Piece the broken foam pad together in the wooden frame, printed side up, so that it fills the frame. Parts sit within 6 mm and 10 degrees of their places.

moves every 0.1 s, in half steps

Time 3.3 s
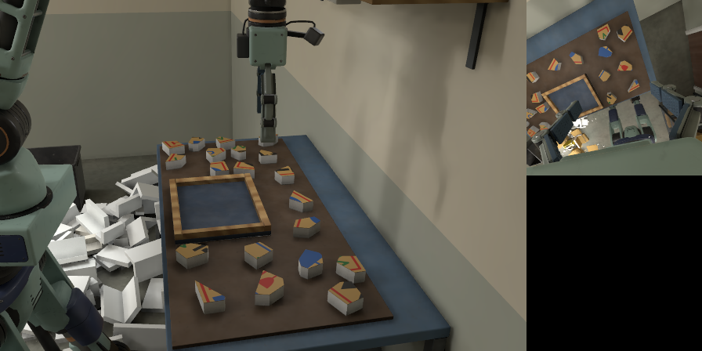C527 R503585471501600500505500400138e416503471

hold
B500501501
B500505502
B499511504
B499517507
B499522509
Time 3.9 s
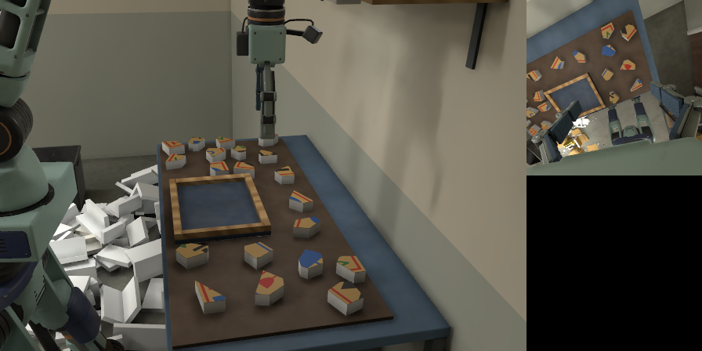C527 R503585477501600500506500400138e415503475

B498526511
B498529512
B498532513
B497534514
B497535515
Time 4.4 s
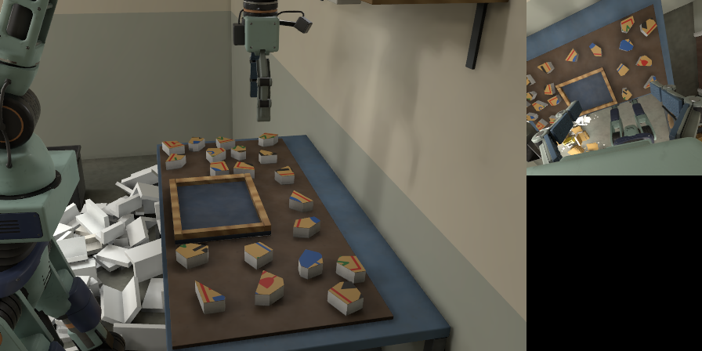C527 R500585499501600500511500401138e413503493

B497536515
B498535515
B498534515
B498532514
B498530512
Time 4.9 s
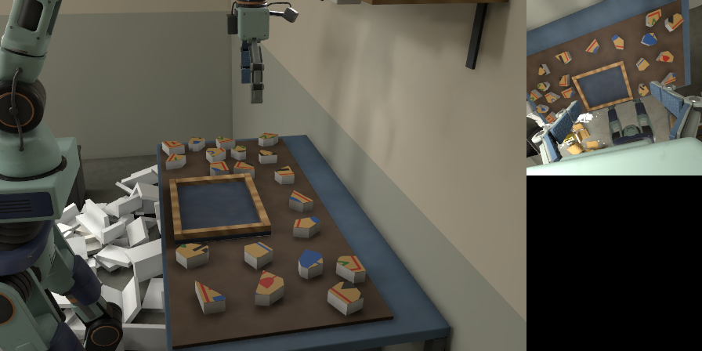C527 R495585525501600500517500401138e408503515

B498526510
B498522509
B499517508
B499512505
B499506503
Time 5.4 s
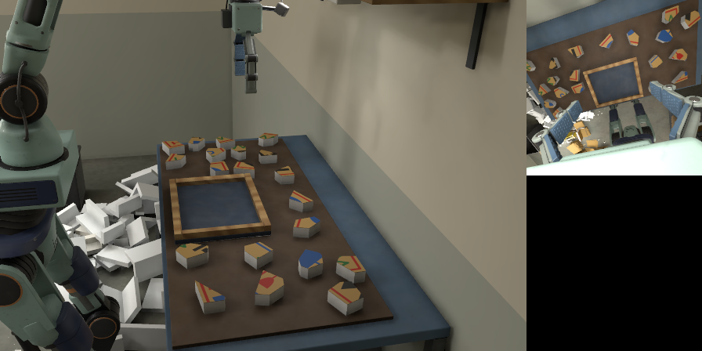C527 R491585540501600500520499402138e405503527

hold
hold
hold
hold
hold
hold
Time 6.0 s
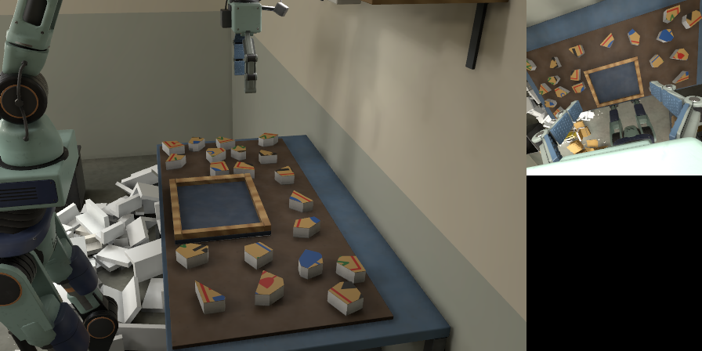C527 R491585541501600500520500402138e405503527

R511512488500506500500
R523526474500512497500
R544548452500522497500
R563566429500530497460
R579584413501538494460
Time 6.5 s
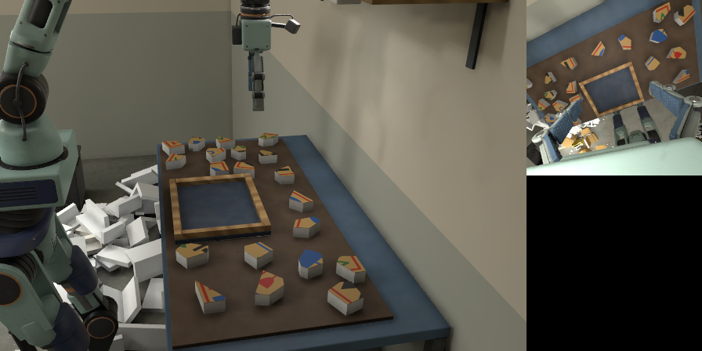C527 R500595531502600500504500400136e413507527

R584590407500542493460
R585590404498544494460
R585590404497542492460
R586592403497542492462
R586592403497542492500
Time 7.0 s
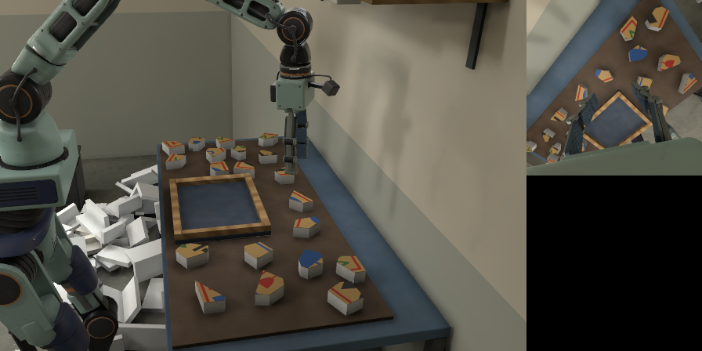C527 R523619505506600497465499406070e437523522

R586598403497542492500
R585606404496542491500
R581612409496540491500
R573604422497536492500
R553582443497526495500
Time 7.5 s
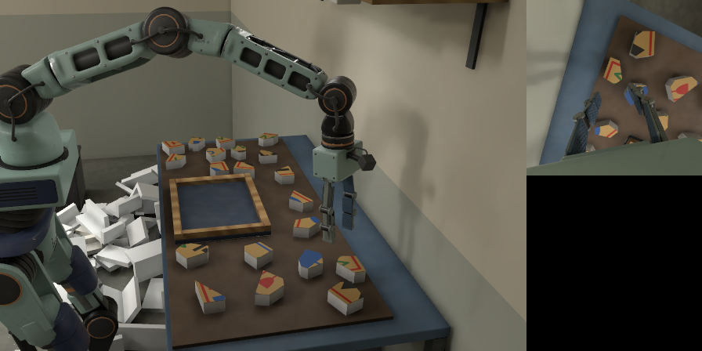C527 R545648480508599492433499426062e457557510

R532552465497516495500
R517524486
hold
R503500500500500497500
hold
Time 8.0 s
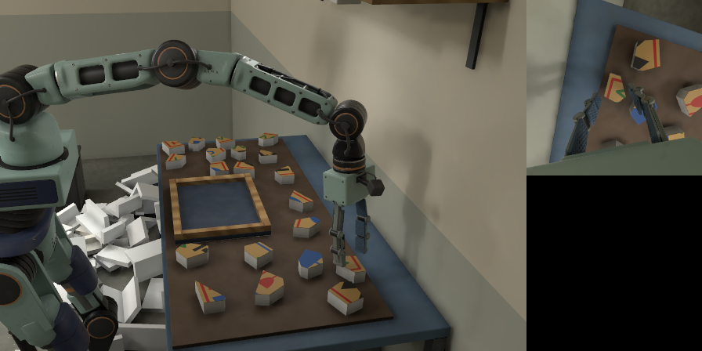C527 R549655475509599490428500431062e460567507

R500498500500500500500
hold
hold
R504514499
R506526498
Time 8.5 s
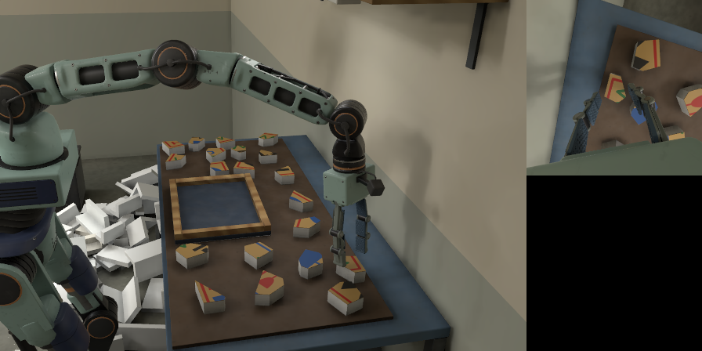C527 R549655475509599490428500431062e460568506

R504524499
R502512499
hold
R500502500500500500468
hold
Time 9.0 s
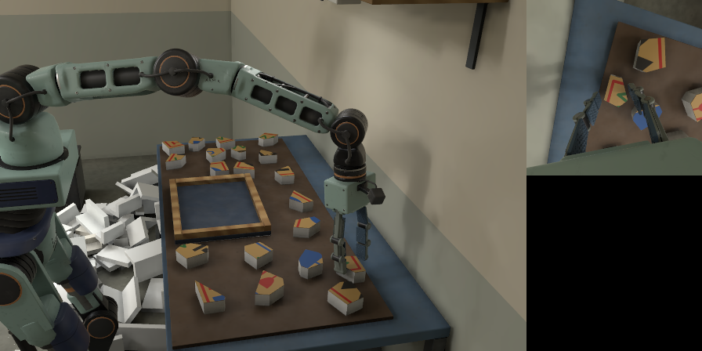C527 R550659475509599490428500431061e461571506

hold
hold
hold
hold
R500494500
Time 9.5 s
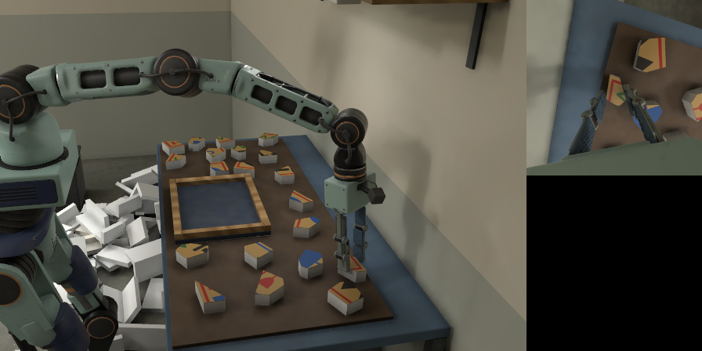C527 R550659475509599490428500431037e461571506

R500470500
R498442501500498500500
R487432509500490500500
R474440523500476500500
R453458540500458500496
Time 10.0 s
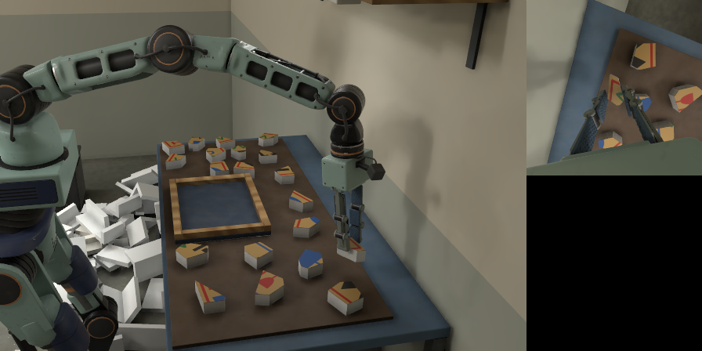C527 R547646478510599491434500425032e457558509

R435474553500442500500
R419484569501428502500
R407494577500418503500
R401500579500414503500
R398502581502412503500
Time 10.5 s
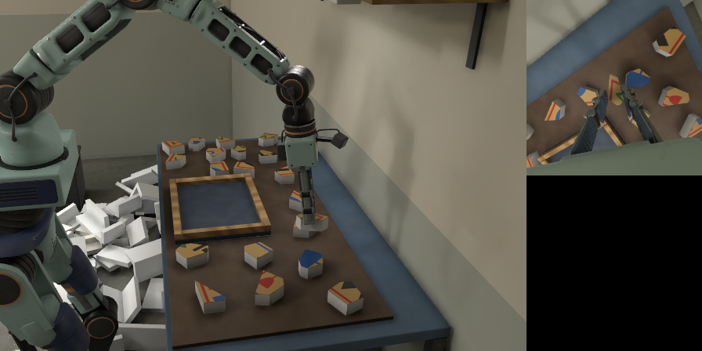C527 R525642496515599498497499400032e441528514

R400500580502412503500
R401500579501412504500
R399502583501410504500
R401502581502412503500
R401500579502412503500
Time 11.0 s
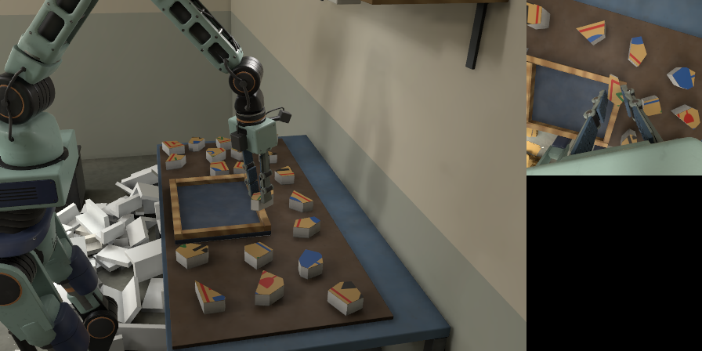C527 R501642516511599508567499426032e426514511

R401500579501412502500
R400500580501412502500
R401500579501412502500
R401504579501412504500
R403508578501414504500
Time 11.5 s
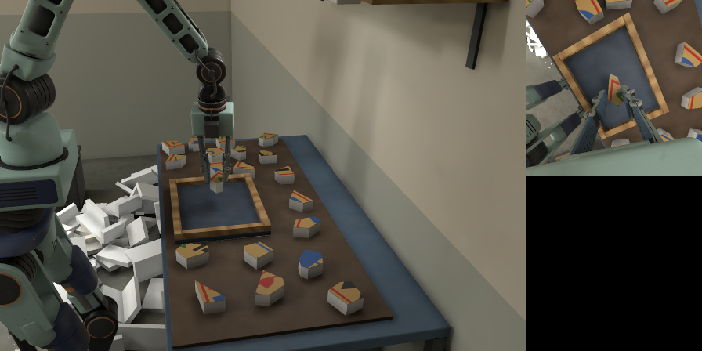C527 R471642540500599513600499508032e416508512

R408510574501418502500e488492521
R414512570501422502500
R433512554501440502500
R456512535501462502500
R478506518501480502500
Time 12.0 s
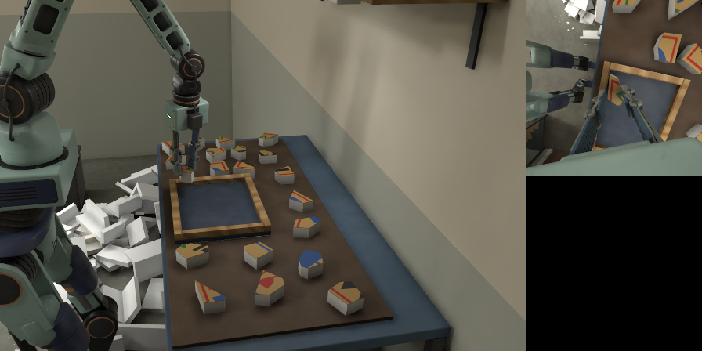C527 R451645557492599510576500565032e415507517

hold
hold
hold
hold
R503508500502504499500
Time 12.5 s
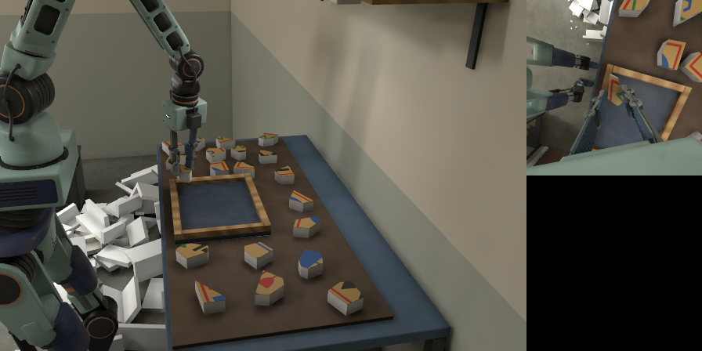C527 R450646557491599510574500567032e415507517

R503516500502506499500
R503526500
R500534500500502500500
R500536500
R500530500
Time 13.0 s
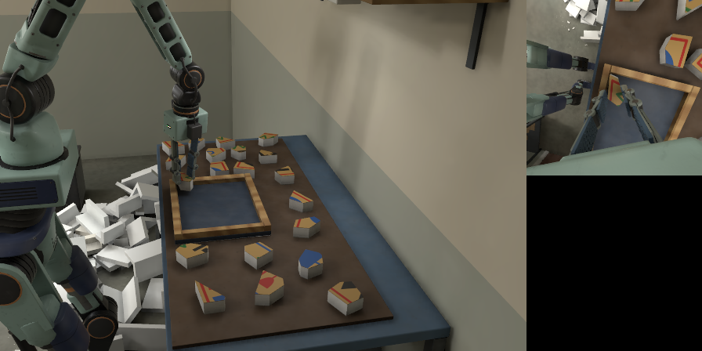C527 R451653557491599511576499565032e421510518

R499518498
R500508500499500498522
R500504500
R500502500500500500500
hold
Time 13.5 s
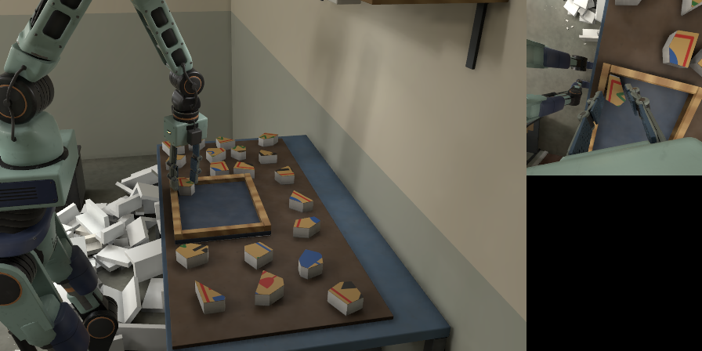C527 R451656557492599511576499565054e423512519

hold
hold
R501478502
R506456505500498500500
R525456522499488498500
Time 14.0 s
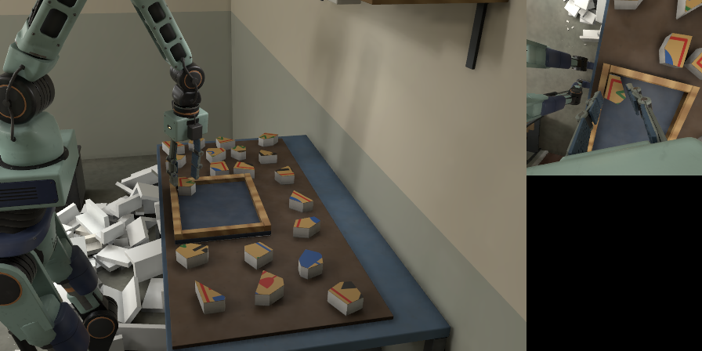C527 R451651558492599511576499565054e420509518

R546468541496478498500
R571486563495468496500
R589496582494458492500
R599508589494454492500
R600516591496454491500
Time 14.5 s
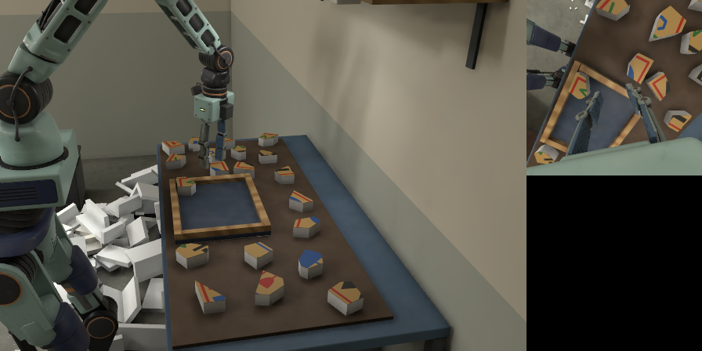C527 R471647575494600503551500586054e430518527

R597526586498456490500
R585530577498460490500
R562526557499470491500
R537520535500482493500
R518510515
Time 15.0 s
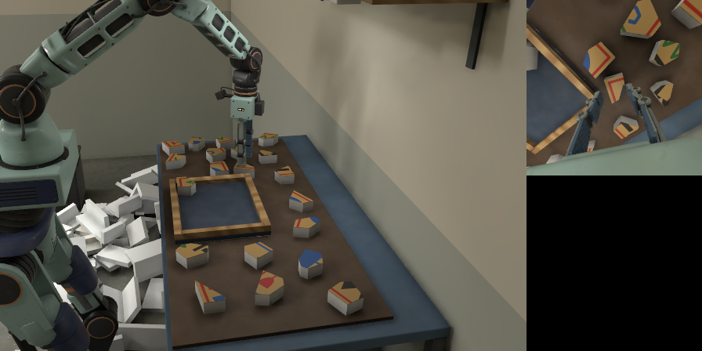C527 R491653593500600499522501598054e443535539

hold
R502500499502500499500
hold
hold
R498516501
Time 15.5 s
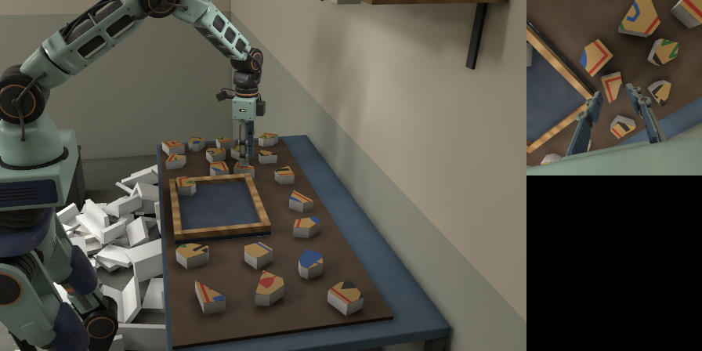C527 R491654593500600500521500598054e443535539

R497530500502500499500
R497528500
R499514498
R500506500
R502502499499500498472
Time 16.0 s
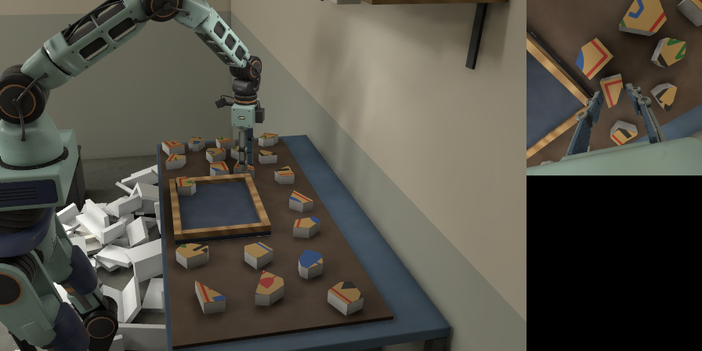C527 R491659593501600501521499598054e445537540

hold
hold
hold
hold
hold
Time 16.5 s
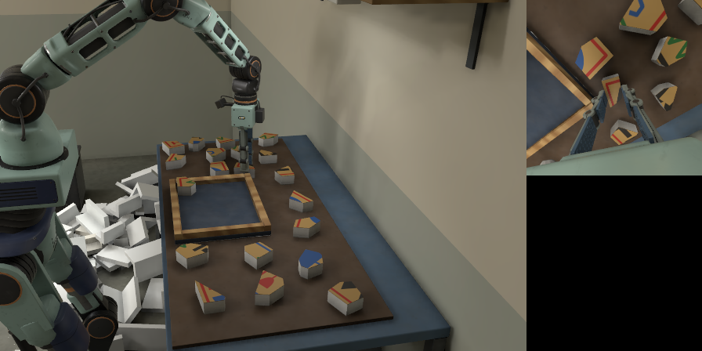C527 R491659593502600500521500598034e444537540

R498496501
R498470501
R500440500500502500500
R499432496500512500497
R499444491501524502500
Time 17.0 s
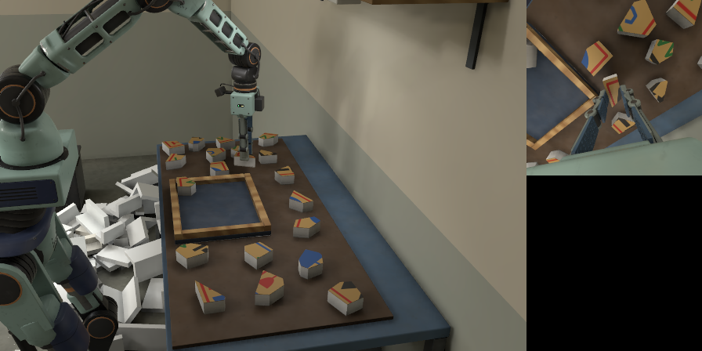C527 R491649593502600500524499597028e441531538

R495460486501546502500
R493474480498566501500
R491488477498578501500
R492496474498582501500
R492500471498584501500
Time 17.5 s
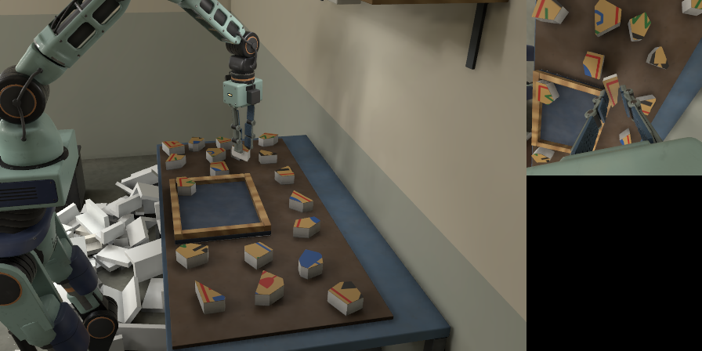C527 R489642587501600500576499565028e434524538

R491500472500586500500
R492500474500586500500
R492500474498588501500
R491500472498586501500
R491500472500586500500
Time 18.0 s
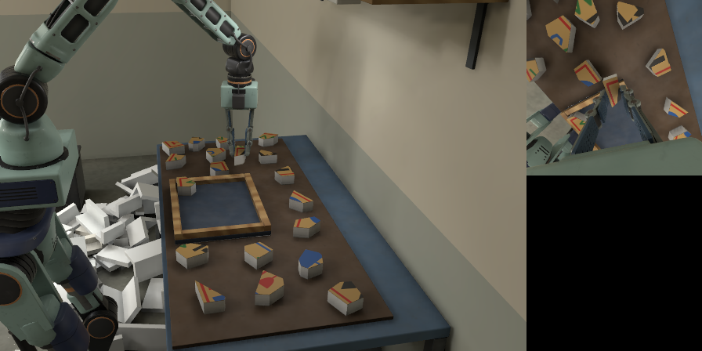C527 R487642581500600499600500497028e429520540

R491500472500586500500
R492500471500588500500
R493504473498588501500
R492508474498584501500
R492512474499580498500
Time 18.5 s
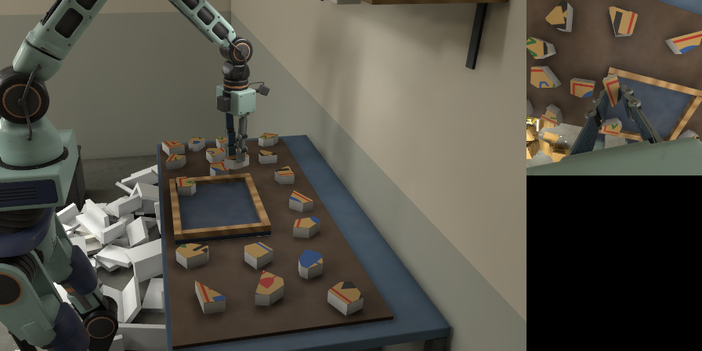C527 R484643573500600500560500420028e424517542

R491512477499572498500
R494510485500554500500
R498510490500534500500
hold
R499502498500504500500
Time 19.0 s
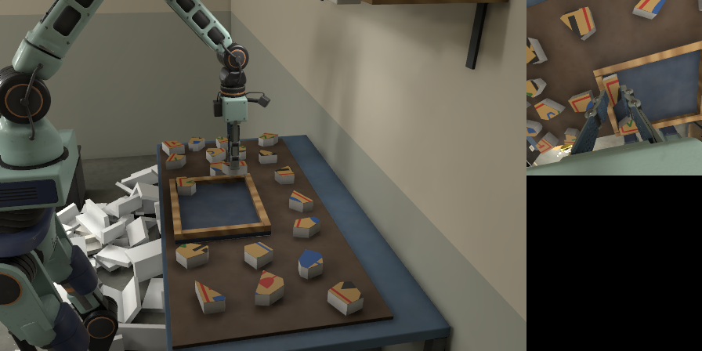C527 R483646569500600500520500402028e423517544

hold
hold
R500506500501504502500
R498514501502506503500
R500526500503504500500e511512509
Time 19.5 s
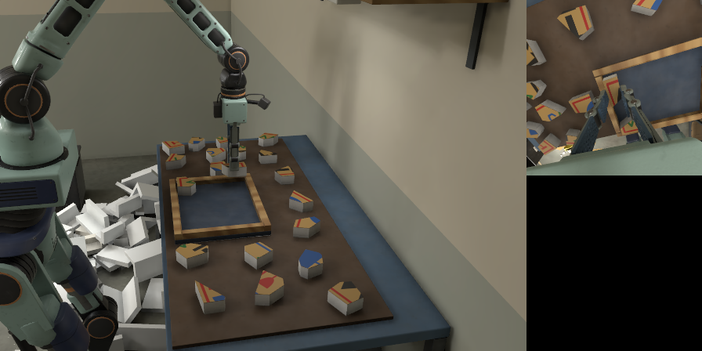C527 R483647569499600501517501401028e424518544

R500534500502502499500
R498534501
R500530500
R500520500
R500508500500500500519
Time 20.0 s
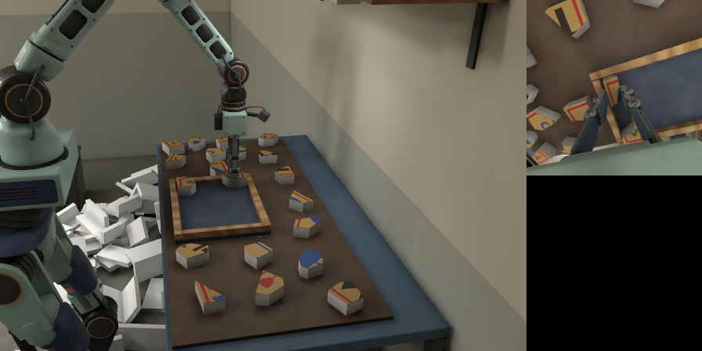C527 R483655569500600501516501401028e427521547

hold
hold
R500502500
hold
hold
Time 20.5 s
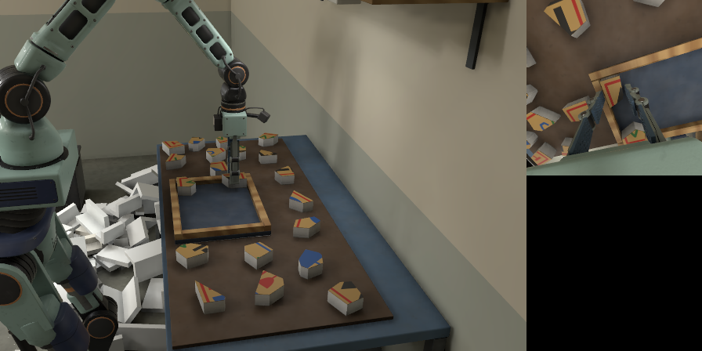C527 R483656569499600501516501401047e428521547

hold
hold
R501476502
R503456508
R507454527500498497500
R512468552501496494517
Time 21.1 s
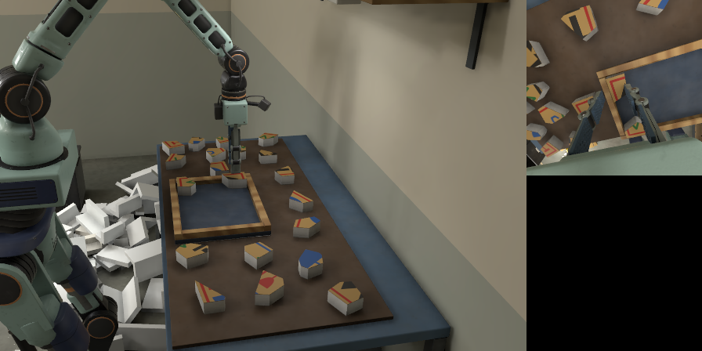C527 R484648573501600502517502402047e424519547

R524482583501494492500
R528496603500494490500
R530502613500492490500
R532500619502492489500
R531500618504492488500
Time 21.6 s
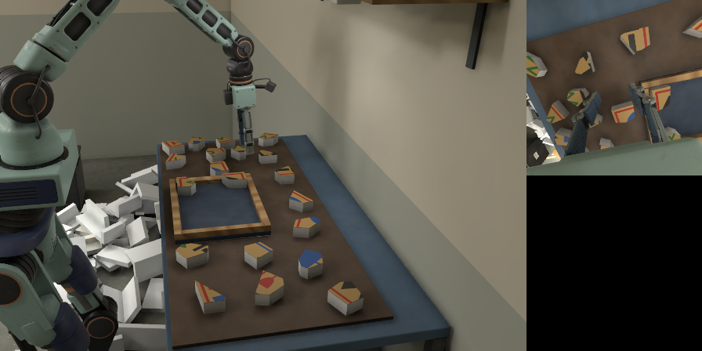C527 R492646602510599503524500403064e424526559

R532500619505492487500
R531502618504492488500
R532502619504492488500
R531510615505492487500
R532516616505492487500
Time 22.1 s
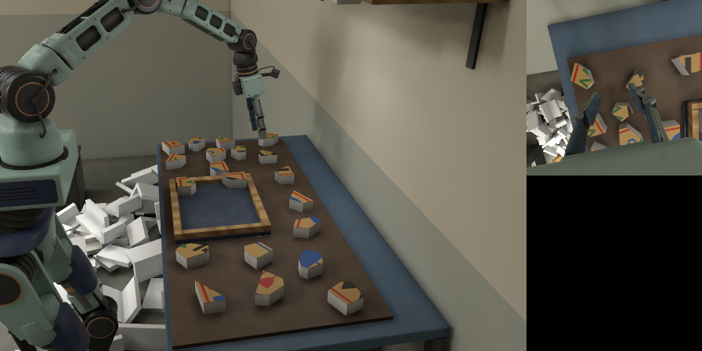C527 R500647634520598506531500405064e426542575

R531526610504492488500
R527532598505494489500
R520528571506494491500
R515520543
R509510520
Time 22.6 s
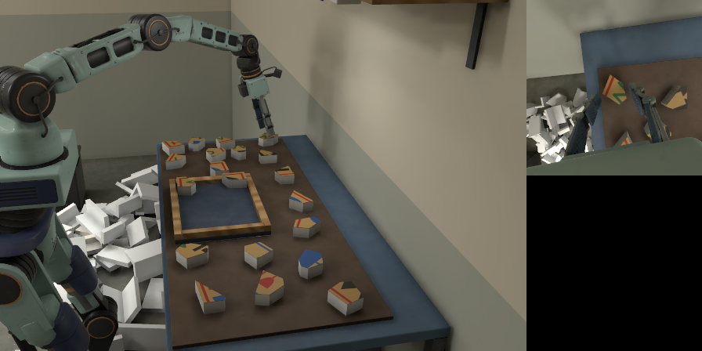C527 R505654654526596509535500406064e428566585

hold
hold
hold
R500516500
R498530501502498499500
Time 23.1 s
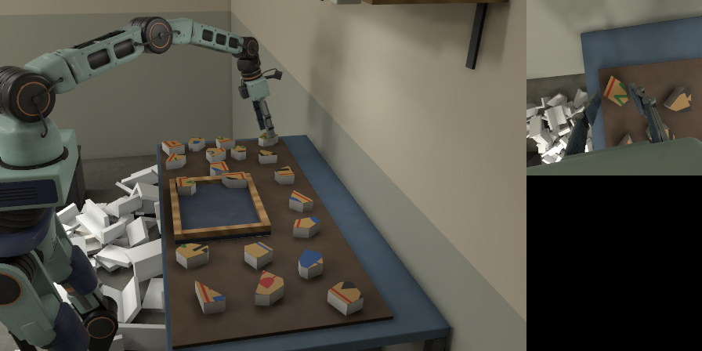C527 R506656654526596510536500407064e429568585

R498530501
R500514500
R500506500
R500502500500500500467
R500500500
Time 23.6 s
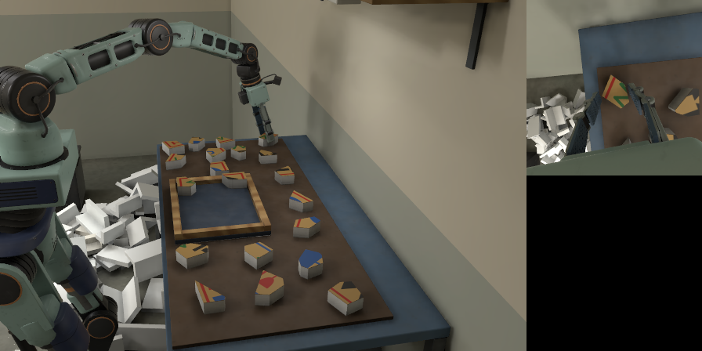C527 R506659654526596511536501407062e429569585

hold
hold
hold
hold
R500496500
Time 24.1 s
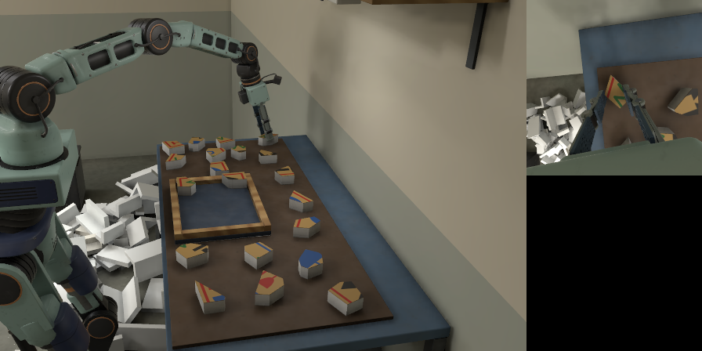C527 R506659654527596511536500407038e429569585

R500470500
R499442498
R494432485500492500500
R484444467498482501500
R474460442498468501500
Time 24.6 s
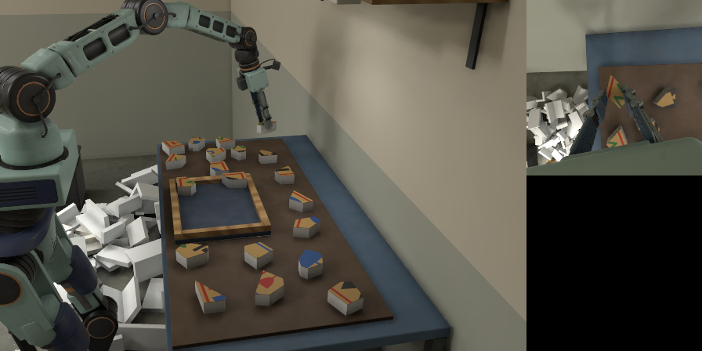C527 R503645650525596513545500411034e427555582

R464474420500456500500
R453486398501448502500
R444496385498440504500
R442500382498436504500
R441502378498434504500
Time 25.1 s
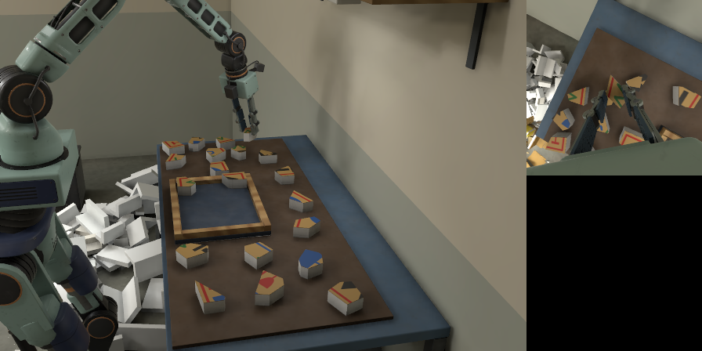C527 R490643621516596524585499447034e427527557

R441502378498434504500
R441502378498434504500
R442500379498434504500
R443500376498432504500
R443502376500434503500
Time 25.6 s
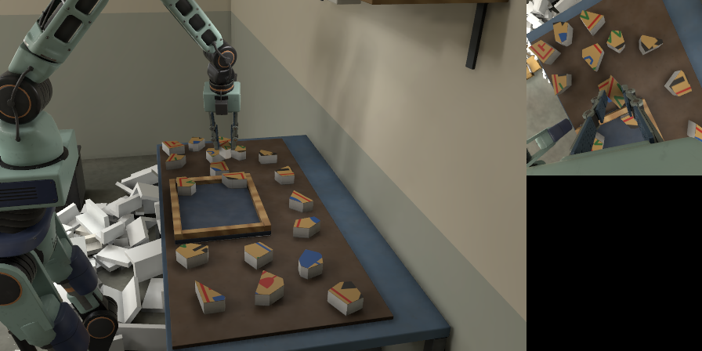C527 R474643587500596528600498506034e428516526

R444502378500434503500
R442504379500434503500
R444508378498434504500
R448510383500438503500
R450514391500442503500e483498448
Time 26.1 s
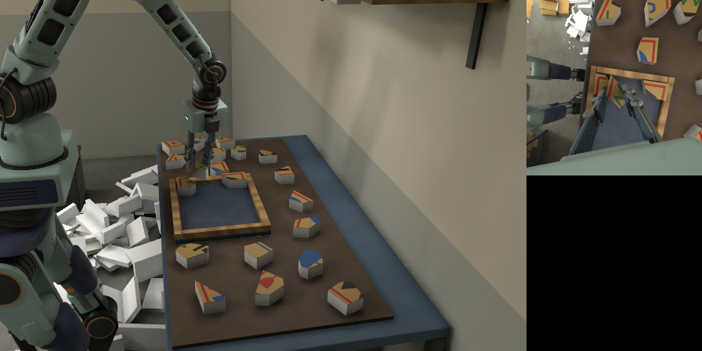C527 R459644555484596522578499562034e424513504

R460514415498454501500e487500468
R476510448498472501500
R489506474497486502500
R495504489
R499502498500498500500
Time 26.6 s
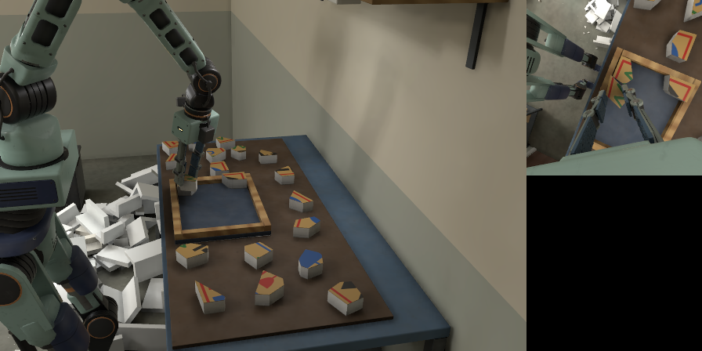C527 R454646545480596517565500576034e422513498

hold
hold
R502506499501498502500
R503512498503496500500
R502522499
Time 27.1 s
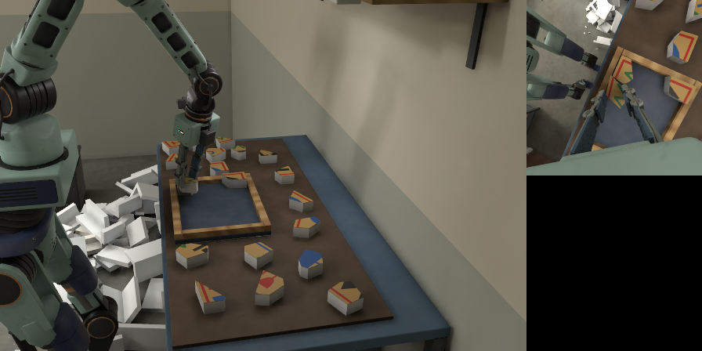C527 R455648545479596518564499577034e423514497

R500528500
R501528502
R500524500500500500500
R500516500
R500506500500500500522
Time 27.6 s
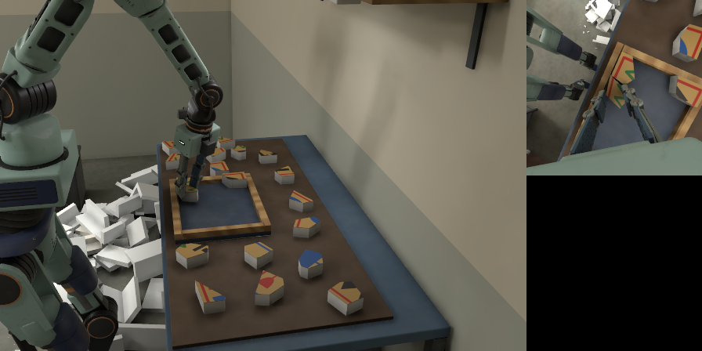C527 R455654545479596519563499577034e428518497

R500502500
hold
hold
hold
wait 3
R500480503
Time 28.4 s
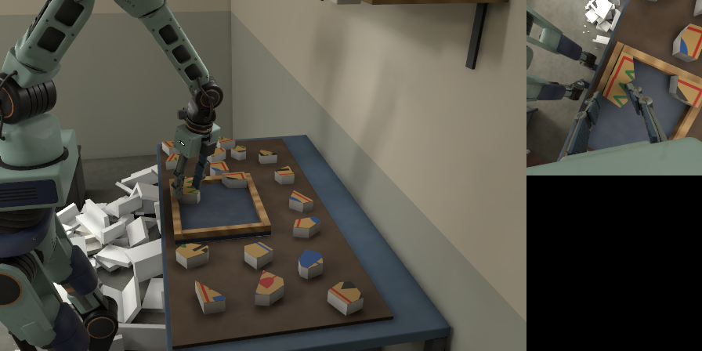C527 R455655545479596519563499577057e428518497

R497460509499498498500
R489460530498492497500
R480472555497486495518
R470486587493480490500
R462496607491476487500
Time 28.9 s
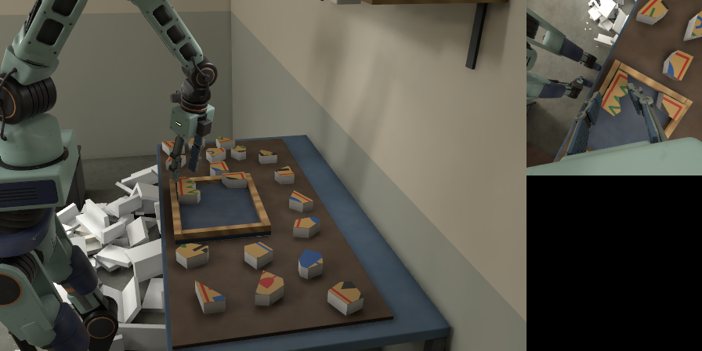C527 R451646556482597514556499583062e423512506

R458500617491474487500
R458502622491474487500
R457508620492474486500
R457516620494474485500
R461524612497474485500
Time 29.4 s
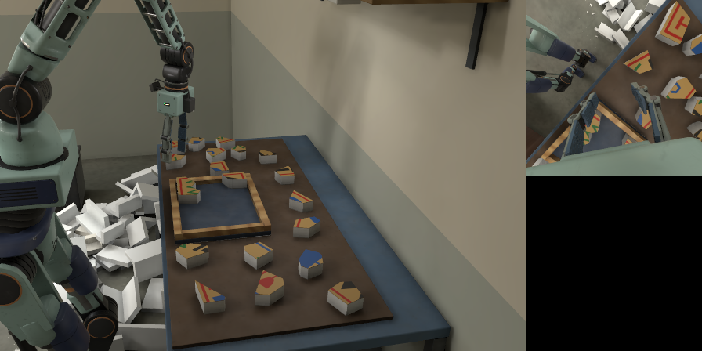C527 R439648589493600502533500594075e423514533

R465528600498478487500
R474526572499484491500
R485520545500490493500
R494510519
R498502504502498499500
